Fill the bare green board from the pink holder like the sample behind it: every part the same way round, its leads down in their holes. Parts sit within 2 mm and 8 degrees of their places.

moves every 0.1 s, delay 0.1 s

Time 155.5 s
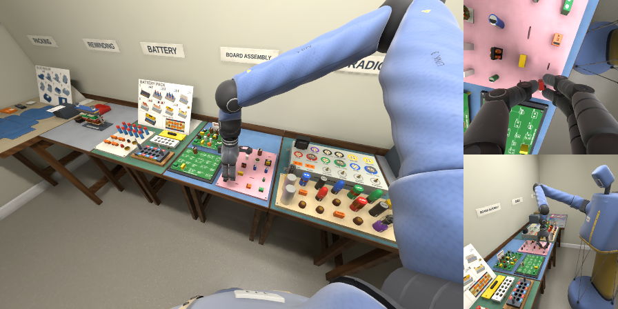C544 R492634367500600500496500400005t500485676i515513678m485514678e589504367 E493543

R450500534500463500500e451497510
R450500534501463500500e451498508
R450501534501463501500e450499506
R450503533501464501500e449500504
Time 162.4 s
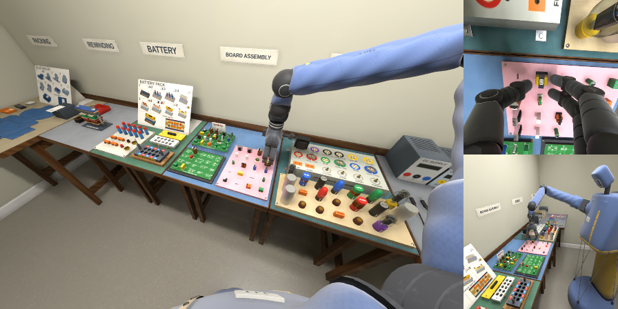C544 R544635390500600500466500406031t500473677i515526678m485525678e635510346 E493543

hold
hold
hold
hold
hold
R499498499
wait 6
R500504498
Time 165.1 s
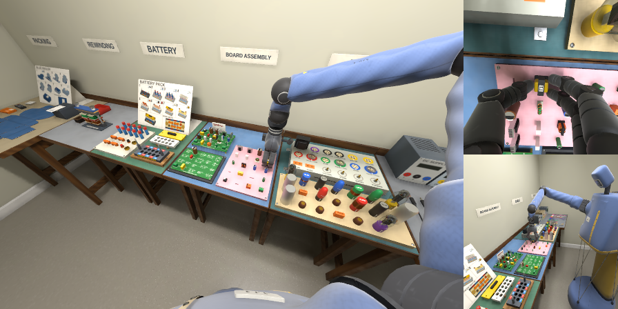C544 R545641390500600500465500406023t500477677i515523678m485522679e635514348 E493543

Rt500500499i500496501m500499500
R499499499t500503499i500499500m500498499
Rt500504498i500499499m500497498
Rt500505499
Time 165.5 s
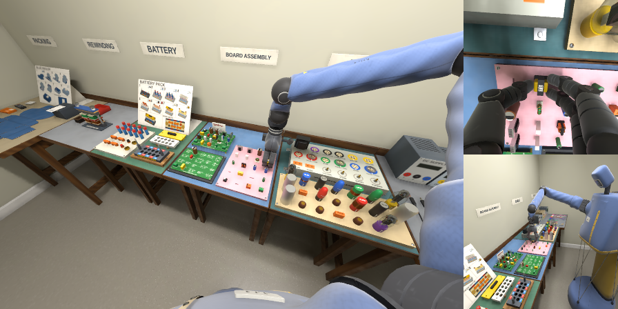C544 R545641390500600500465500406022t500477677i515522678m485521678e635514348 E493543

R499494499i500498499
R498486499e500492497
R491476500
R478469500
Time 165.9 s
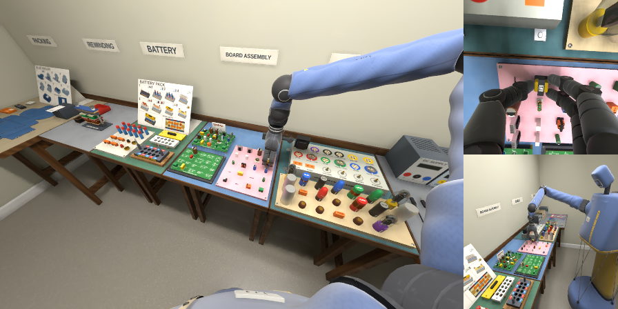C544 R543636390500600500465500406022t500478677i515522678m485521678e634511347 E493543

R462472501
R448482503e459488522
R439491504e450491526
R436497504e447496527
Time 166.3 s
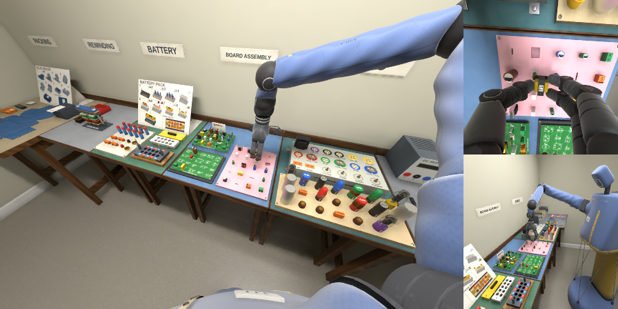C544 R523628391500600500465500406022t500478677i515522678m485521678e617504356 E493543

R436500503e447501526
R437502502e446504524
R437504503e446506521
R436506503e444508519
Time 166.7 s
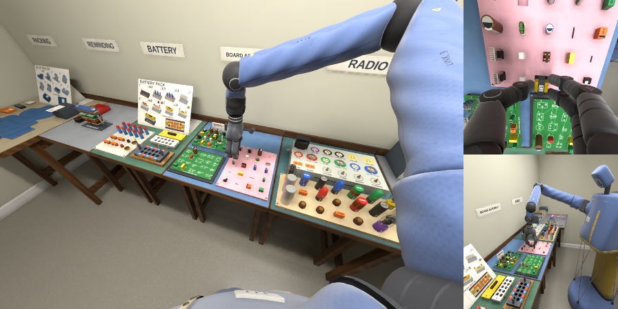C544 R495629393501600499465500406022t500478677i515522678m485521678e592504366 E493543

R437507503e445510517
R437508503e444512515
R443508503e448511511
R449508502e454511508
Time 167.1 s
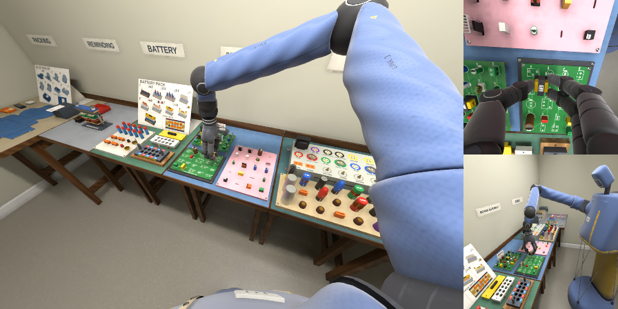C544 R469633395501600499465500406022t500478677i515522678m485521678e567508372 E493543

R460506502e464510505
R472504501e475508503
R484503500
R493502500
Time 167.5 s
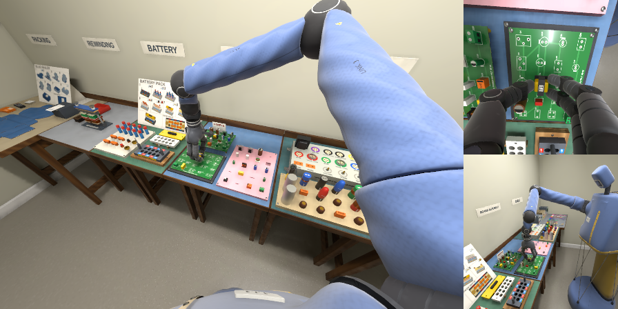C544 R456636396501600500465500406022t500478677i515522678m485521678e554510374 E493543

R497501499
R499499499
hold
hold
hold
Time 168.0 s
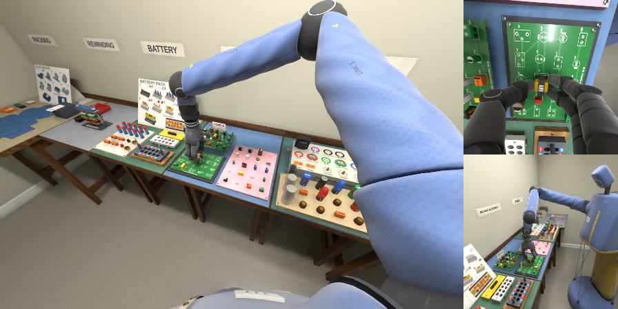C544 R455636396500600500465500406022t500478677i515522678m485521678e554511374 E493543

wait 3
R499500499500499500500
R499501499500498500500
R499502499
R499504499500499500500
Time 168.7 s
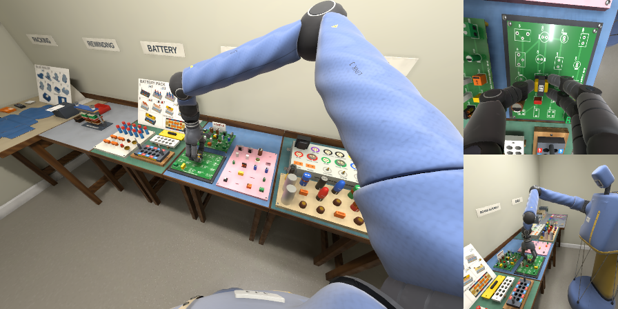C544 R455637396500600500467500406022t500478677i515522678m485521678e554511374 E493543

R499505499
R499505499
R499503499
R499502498
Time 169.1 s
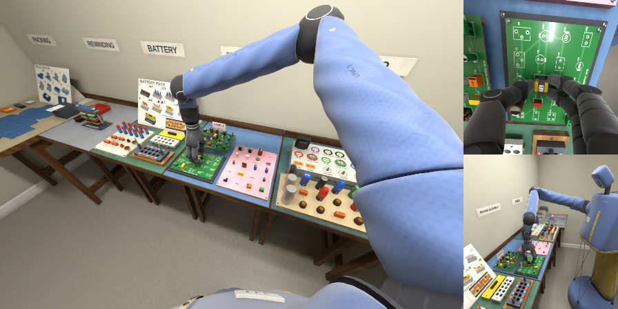C544 R455640396500600500467500406022t500478677i515522678m485521678e553513375 E493543

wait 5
Rt500502500i500498500m500499500
Rt500501500i500499500m500499500
Rt500498500i500502500m500502500
Rt500497500i500503500m500503500
Ri500503500
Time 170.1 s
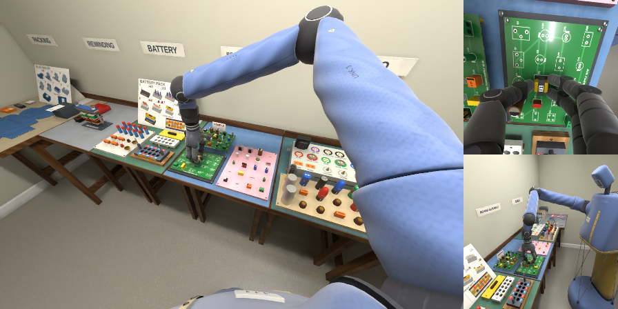C544 R455640396500600500467500406024t500476677i515523678m485522678e553513375 E493543

Rt500498500i500501500
hold
hold
R500494500
R500484500
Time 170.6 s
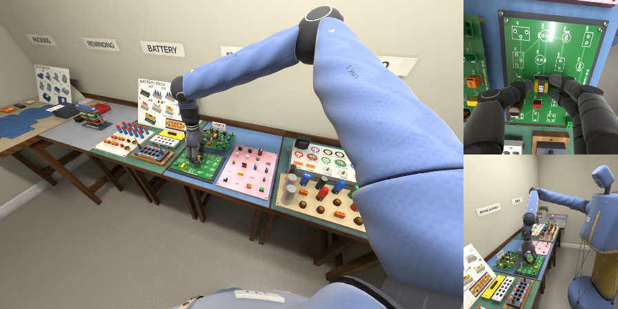C544 R455640396500600500467500406028t500474677i515525678m485524678e554513375 E493543

R506477501
R518475503
R533481507e529487495
R545490511e538492495
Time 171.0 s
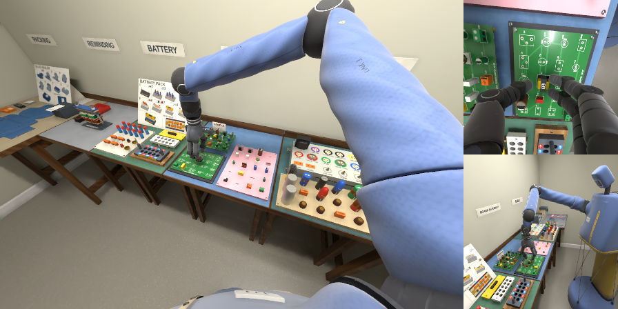C544 R461631398500600500467500406028t500474677i515525678m485524678e562507373 E493543

R552497513e544498495
R556501514500501499500e546501494
R555501513e545502493
R555500513e544502491
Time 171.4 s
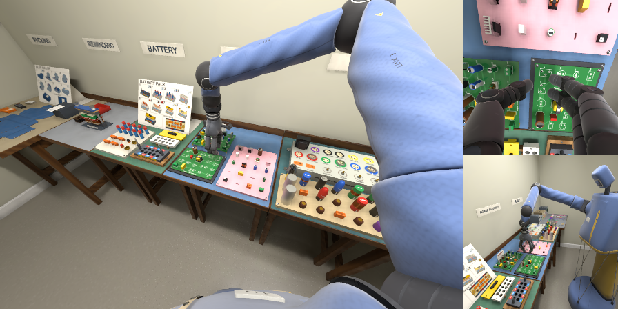C544 R484631404500600500466500406028t500474677i515525678m485524678e583506369 E493543

R555501513e543503490
R554501513500501500500e541504489
R550502512e536503489
R544502511
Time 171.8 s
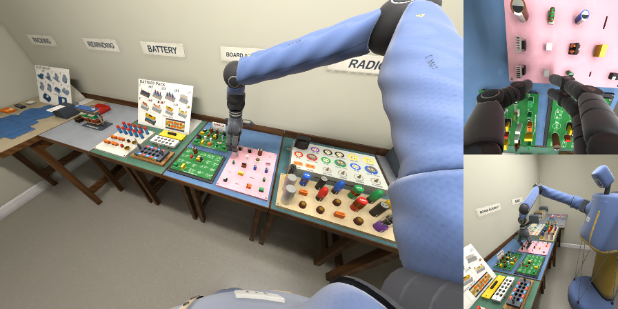C544 R508631410500600500466500406028t500474677i515525678m485524678e601506364 E493543

R534500508500500499500
R523500505
R513500503
R505500501
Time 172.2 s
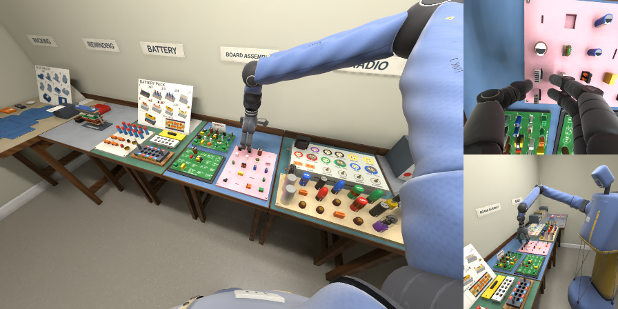C544 R522633413500600499466499406028t500474677i515525678m485524678e609508361 E493543

R502499500
hold
hold
hold
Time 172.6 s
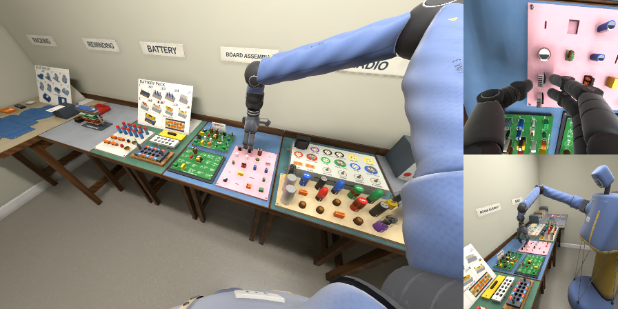C544 R523633414500600500466500406028t500474677i515525678m485524678e609508361 E493543

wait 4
R499503498t500503499i500499500m500498500
R499507497t500505498i500497499m500497499
R500510498t500502500i500499500m500499500
R500510499t500503499i500498499m500498499
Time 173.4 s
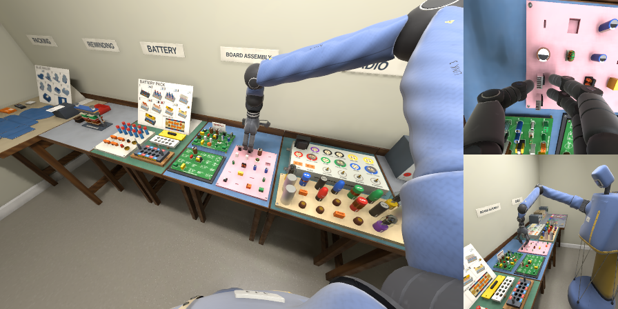C544 R523636413500600499466500406023t500477676i515523678m485522678e609509361 E493543

R499507499
R499503499t500501500i500499500m500499500
Rt500501500i500499500m500499500
Rm500499500
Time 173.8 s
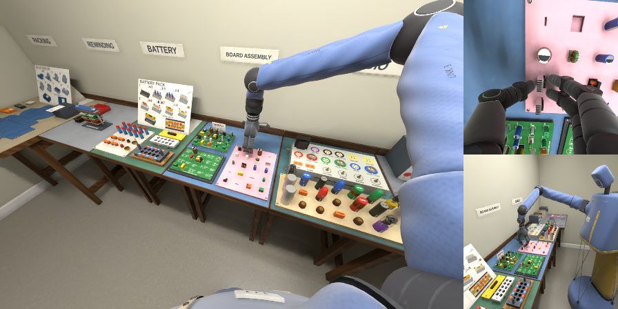C544 R523638413500600500466500406020t500479676i515522677m485521678e609511362 E493543

Rt500501500i500499500
Rt500499500i500501500m500501500
Rt500501500i500499500m500499500
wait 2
Rt500503501i500496501m500496501
R500499498t500503501
Rt500504500i500496500m500496500
Rt500505500i500494500m500494500
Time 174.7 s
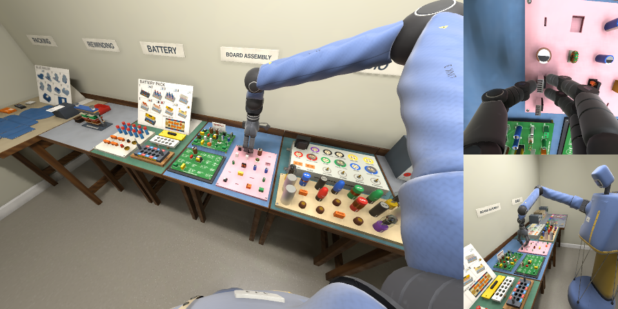C544 R523638413500600500466500406013t500482677i515518678m485517678e609511362 E493543

Rt500505500m500494500
Rt500501500i500499500m500499500
Rt500503498i500499498m500498498
hold
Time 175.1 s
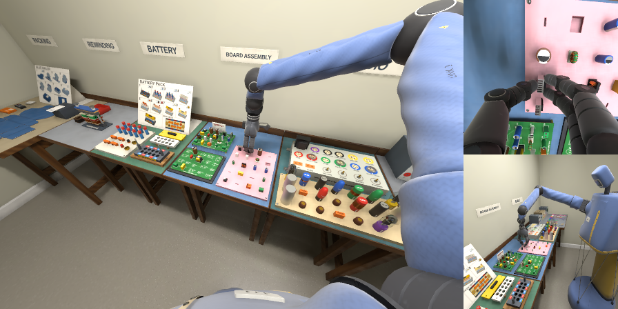C544 R523638413500600500466500406010t500483677i515516678m485516679e609511362 E493543

R499495499500501500500i500498499
R498487499e499493498
R493478497500506500500
R485472494500515500500
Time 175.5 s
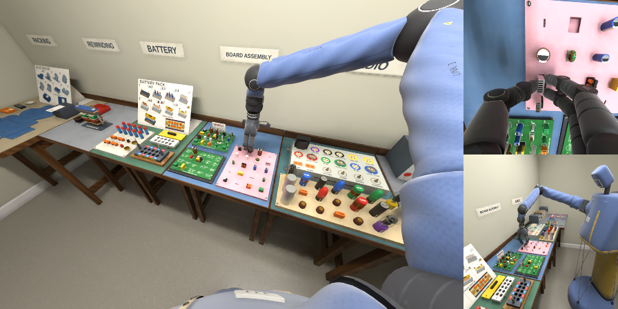C544 R522634413500600499462499408009t500484676i515516678m485516678e609508361 E493543

R474476491500525499500e490502505
R465486488500534499500
R460495486500538499500
R459499485500540500500
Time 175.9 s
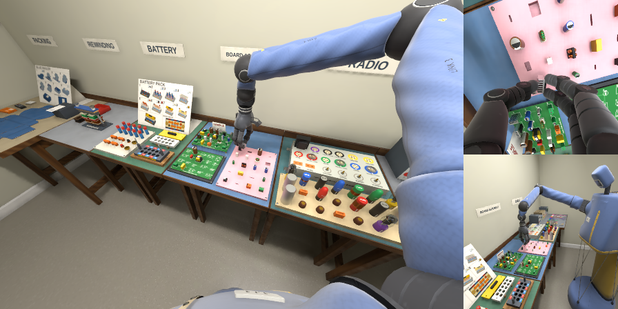C544 R509627408501600500424500435009t500484676i515516678m485516678e602509365 E493543

R460502485501540500500e474511513
R461504485501540500500e472512513
R460506485500539500500e471514513
R462508486500537500500e468502509
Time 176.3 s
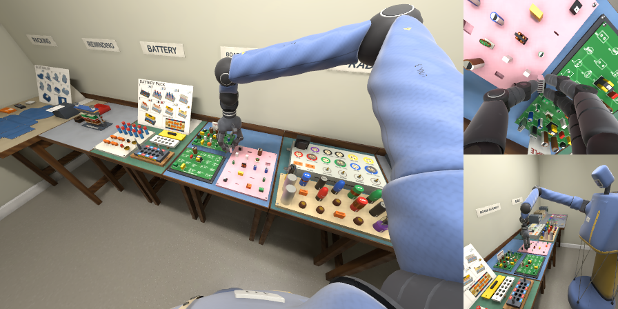C544 R492629402501600500400501490009t500484676i515516678m485516678e590514370 E493543

R466509488500534500500e466491505
R474508490500526500500e476496504
R483508492500518501500e487507505
R491506496501510501500
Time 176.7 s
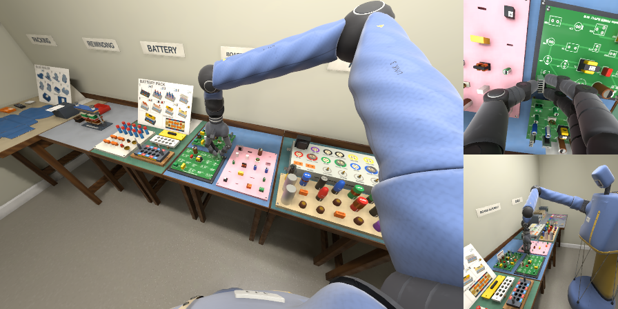C544 R481633398501600500405501530009t500484676i515516678m485516678e579512372 E493543

R496504498501504500500
R498501499500501500500
hold
hold
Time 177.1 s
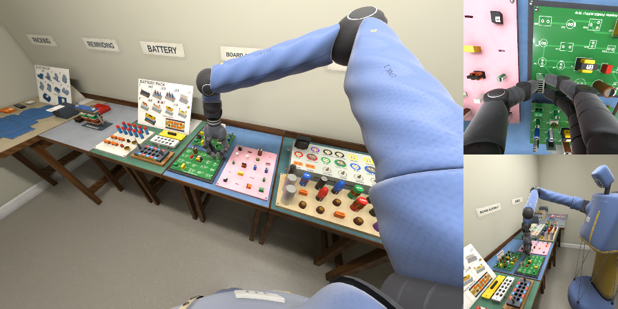C544 R479635398501600500406501534009t500484676i515516678m485516678e578514373 E493543

hold
hold
R499499499
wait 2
R501499498501500504500
R502500498501500507500
R503500499501500506500
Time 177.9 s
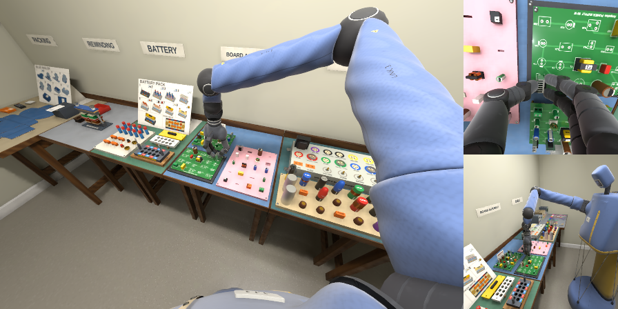C544 R480635398497600501406497534009t500484676i515516678m485516678e583515372 E493543

R502501499501500504500
R500504499
R499506498500500501500
R499504498
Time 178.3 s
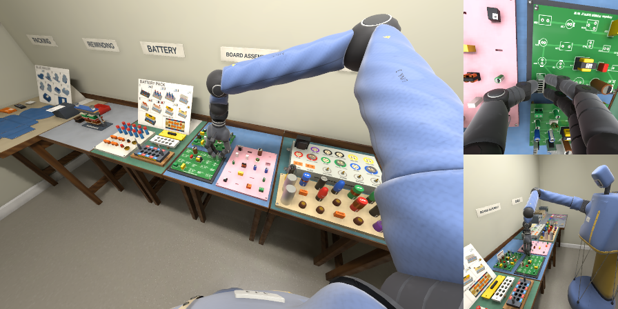C544 R480637398492600502406492534009t500484676i515516678m485516678e587518372 E493543

R499501499
R499500499
hold
hold
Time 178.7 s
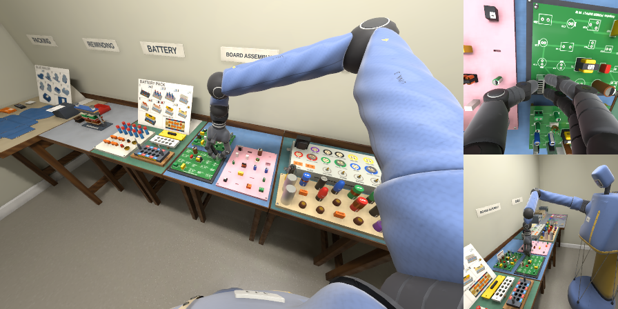C544 R480638398491600502406491534009t500484676i515516678m485516678e587518372 E493543

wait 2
Rt500501500i500499500m500499500
Rt500501500i500500501m500500501
Rt500498500i500502500m500502500
Rt500497500i500503500m500503500
Rt500496500i500504500m500504500
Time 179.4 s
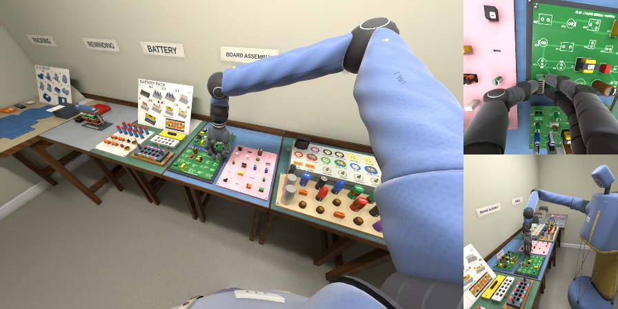C544 R480638398491600502406491534012t500483676i515517678m485517678e587518372 E493543

Rt500494500i500506500m500506500
Rt500495500
Rt500496500
Ri500501500
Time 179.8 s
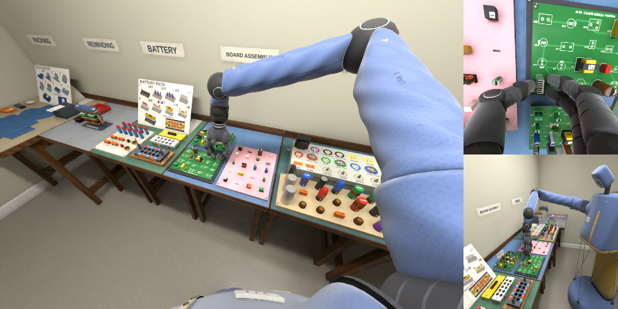C544 R480638398491600502406491534023t500477676i515523678m485522678e587518372 E493543

hold
R500496499
R500490499500499500500
R507483500500497499500
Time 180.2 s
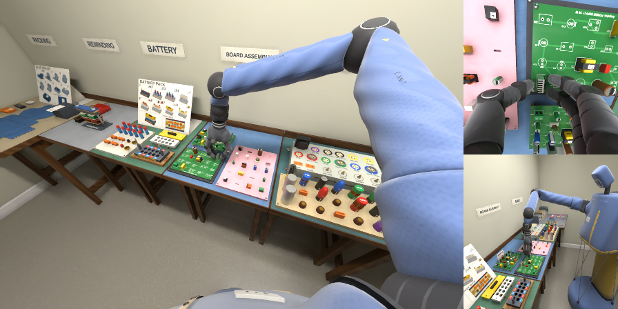C544 R480636398491600502406491533025t500475677i515523678m485523678e587518372 E493543

R518478502500493499500
R532480505500487499500e524484488
R545488509500482498500
R553495510500479497500
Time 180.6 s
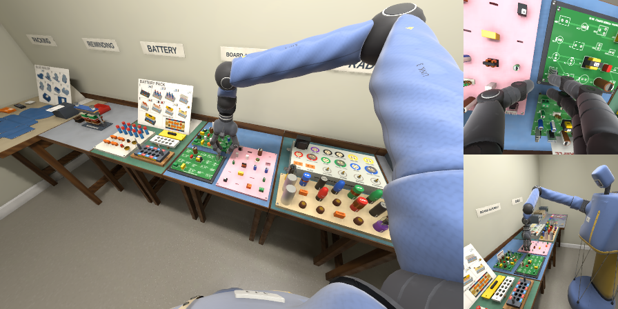C544 R494629401493600501401493515025t500475676i515523678m485523678e598511367 E493543

R556499510500478497500e533494485
R555500510500478497500e531494485
R554500510501478497500e530496485
R551502508501479497500e527498486
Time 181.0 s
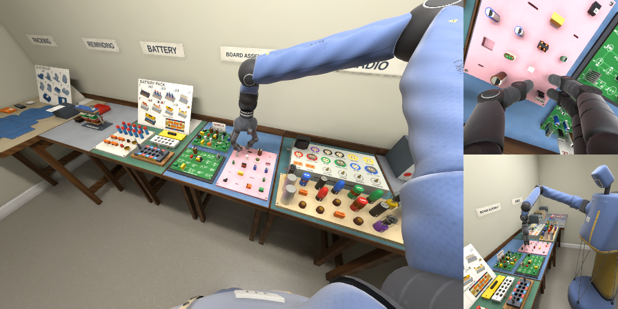C544 R518630405497600499402497482025t500475677i515523678m485523678e613508359 E493543

R545503507501482497500e523499487
R535502506501486497500
R524502504501490498500
R513500502500494499500
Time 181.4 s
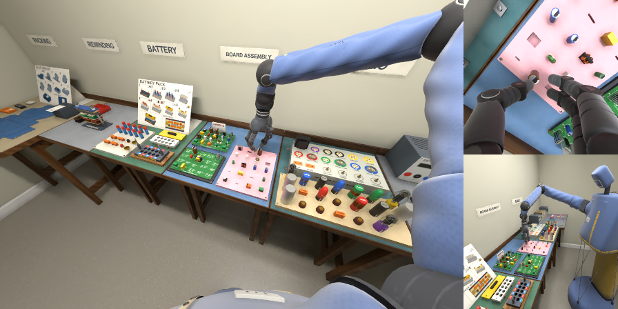C544 R534631408499600500408499460025t500475677i515523678m485523678e621507354 E493543

R506500500500497499500
hold
R500499499
R499499499
hold
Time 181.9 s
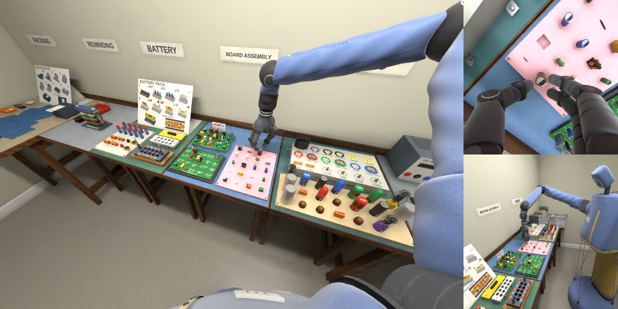C544 R536631408500600500409500458025t500475677i515523678m485523678e622508354 E493543

hold
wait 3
R500502499
R500507498
R500510498
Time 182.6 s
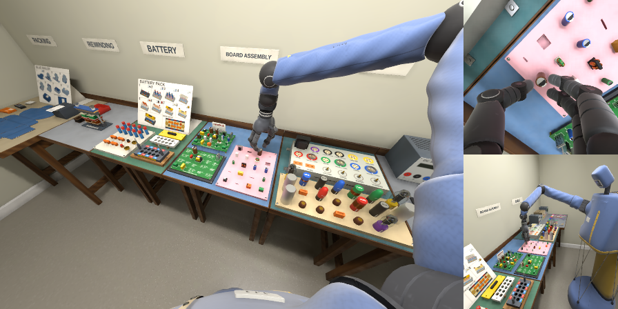C544 R537633408500600500409500458025t500475677i515523678m485523678e622509354 E493543

R500511499
R500508499
R499503499
hold
